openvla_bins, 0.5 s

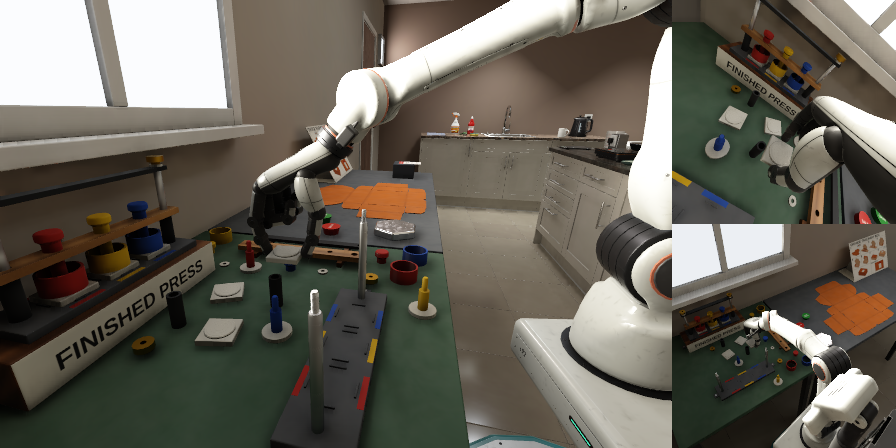R -91 41 598, -3 96 29, -98 -8 17, 33, tips 22 29 176, 21 103 178, 9 62 94, -15 59 84, -31 58 76. Base. Camera 337, 0 -95 -33

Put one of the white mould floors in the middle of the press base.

181 163 55 129 138 132 33 128 128 128 128 128 128 128 128 128 128 128 128 128 128 128 128 128 128
